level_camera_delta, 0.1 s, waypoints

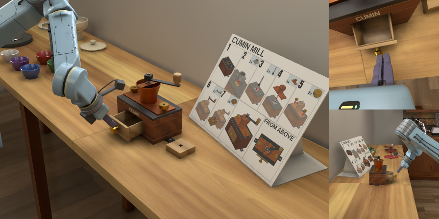R -149 602 1093, 46 81 35, 61 -1 -79, 2. Base. Camera 672, 0 45 89, 100 -1 0

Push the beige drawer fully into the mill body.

R481521501501500500503 B500501500
